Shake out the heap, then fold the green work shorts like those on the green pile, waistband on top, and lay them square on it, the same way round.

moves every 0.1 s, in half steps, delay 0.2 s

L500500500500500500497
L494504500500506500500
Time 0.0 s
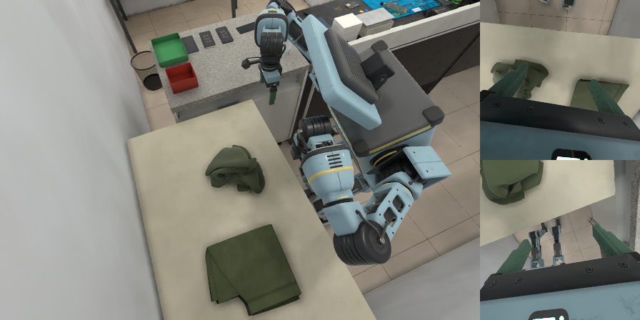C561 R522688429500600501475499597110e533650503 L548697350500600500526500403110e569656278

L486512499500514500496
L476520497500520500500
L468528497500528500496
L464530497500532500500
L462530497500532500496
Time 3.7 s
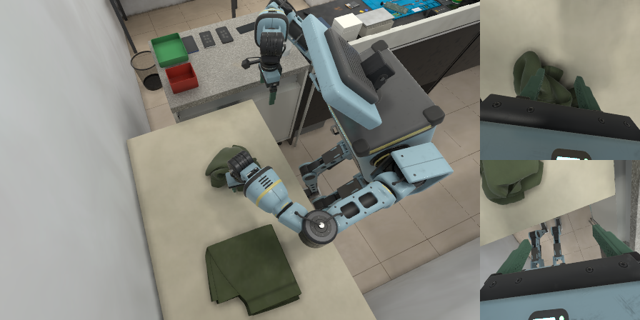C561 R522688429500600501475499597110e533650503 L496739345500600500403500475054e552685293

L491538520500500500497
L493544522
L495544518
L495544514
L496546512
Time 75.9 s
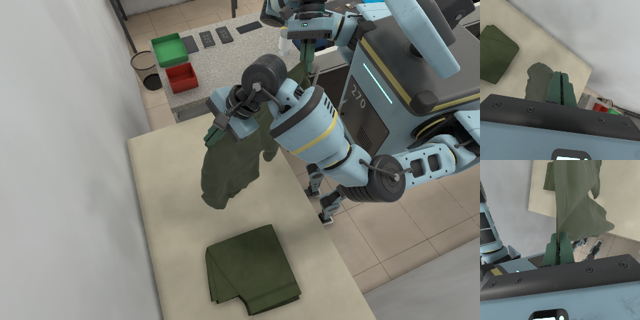C561 R544629392500582442430541558004e529634479 L479627330442581489441467573002e567622304

hold
hold
hold
hold
hold
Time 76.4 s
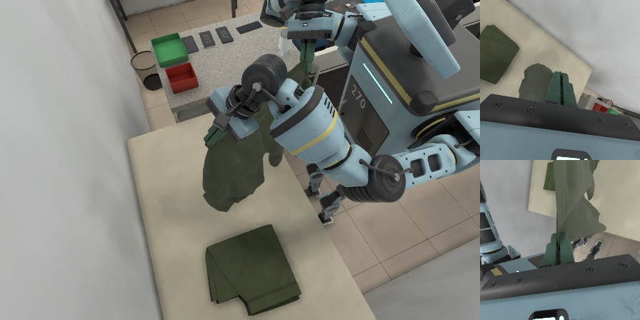C561 R544629392500582442430541558004e529634479 L479627330442581489441467573002e567622304

hold
hold
hold
hold
hold
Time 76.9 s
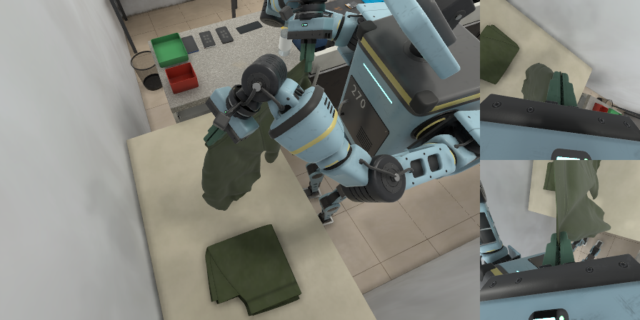C561 R544629392500582442430541558004e529634479 L479627330442581489441467573002e567622304

hold
hold
hold
hold
hold
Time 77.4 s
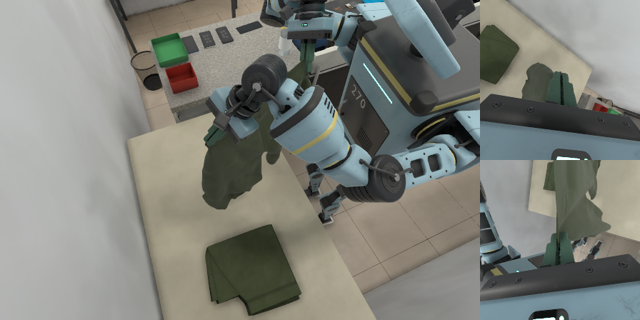C561 R544629392500582442430541558004e529634479 L479627330442581489441467573002e567622304

hold
hold
hold
hold
hold
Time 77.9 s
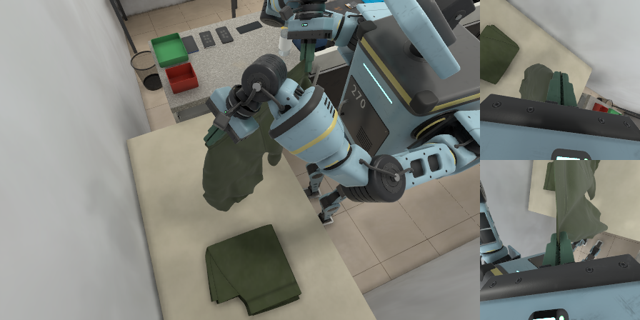C561 R544629392500582442430541558004e529634479 L479627330442581489441467573002e567622304

hold
hold
hold
hold
hold
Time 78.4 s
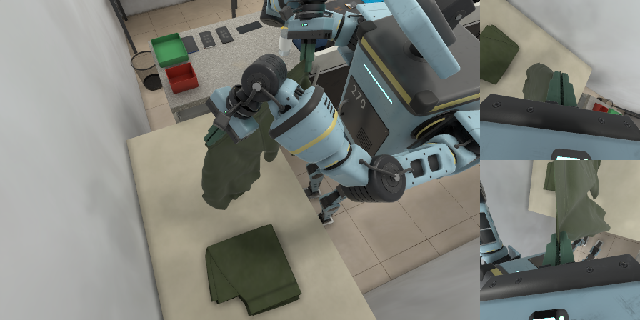C561 R544629392500582442430541558004e529634479 L479627330442581489441467573002e567622304

hold
hold
hold
hold
hold
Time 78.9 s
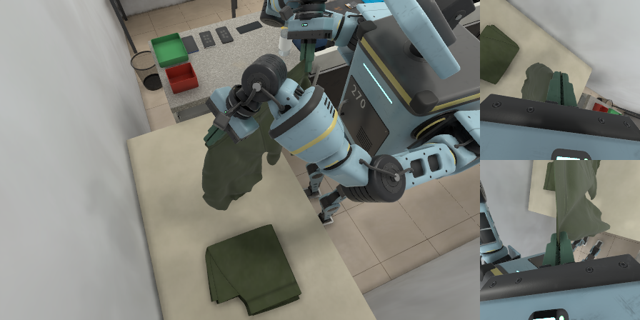C561 R544629392500582442430541558004e529634479 L479627330442581489441467573002e567622304

hold
hold
hold
hold
hold
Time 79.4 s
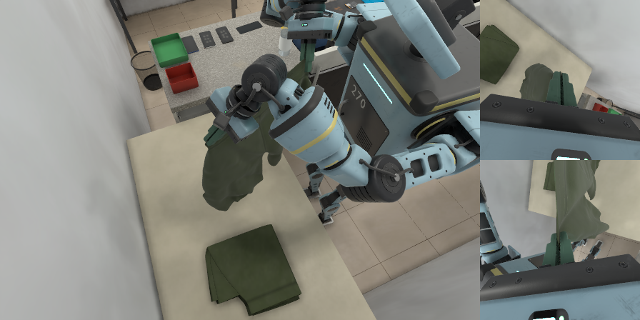C561 R544629392500582442430541558004e529634479 L479627330442581489441467573002e567622304

hold
hold
hold
hold
hold
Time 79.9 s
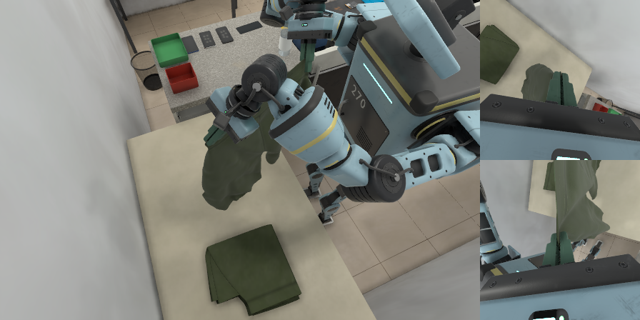C561 R544629392500582442430541558004e529634479 L479627330442581489441467573002e567622304

hold
hold
hold
hold
hold
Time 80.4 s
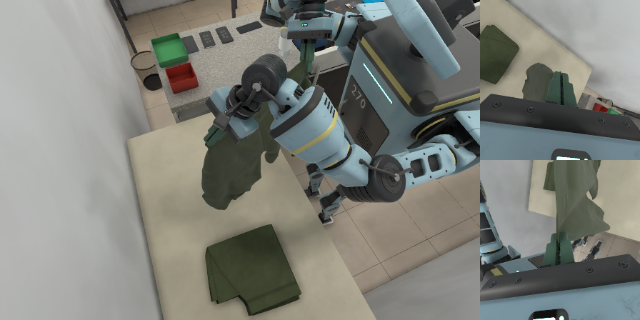C561 R544629392500582442430541558004e529634479 L479627330442581489441467573002e567622304

hold
hold
hold
hold
hold
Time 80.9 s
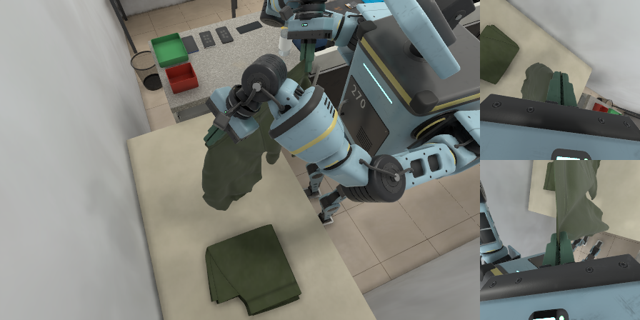C561 R544629392500582442430541558004e529634479 L479627330442581489441467573002e567622304

hold
hold
hold
hold
hold
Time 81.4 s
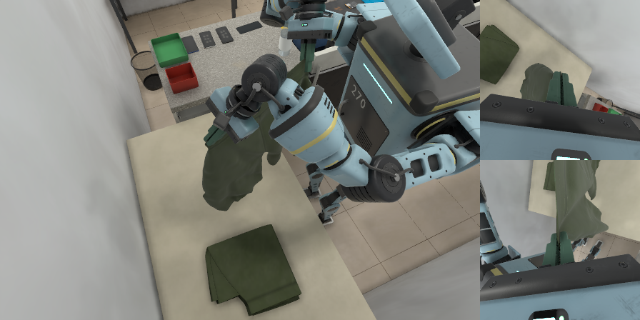C561 R544629392500582442430541558004e529634479 L479627330442581489441467573002e567622304

hold
hold
hold
hold
hold
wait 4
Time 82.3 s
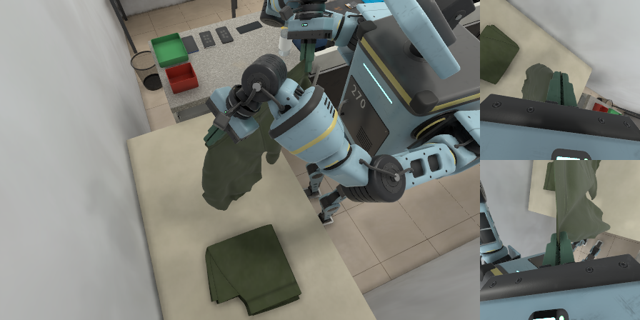C561 R544629392500582442430541558004e529634479 L479627330442581489441467573002e567622304

hold
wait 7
R510500492502502496500 L504502496498502498500
R519502479502504492500 L510502492498504496500
R529504469504504488500 L513504485496506496500
R537504463503504486500 L515506483496508494500
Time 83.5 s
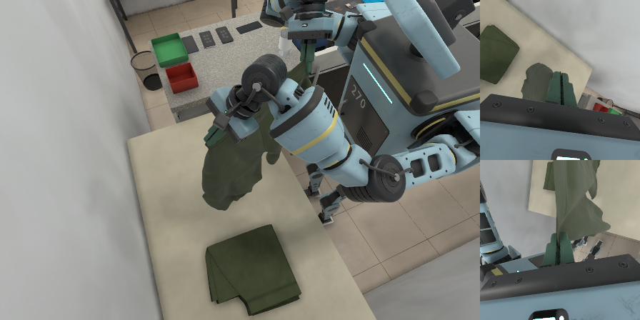C561 R545629391500582443431542559004e529634478 L479627330443581489441468574002e567622304

R538504459503506484500 L515506485496508492500
R537506461503506484500 L516504487494508492500
R537506463503504484500 L515504485494508492500e510494488
R537506461505504484500 L515504485494508494500
R538504459505506484500e503486462 L517504485494508494500
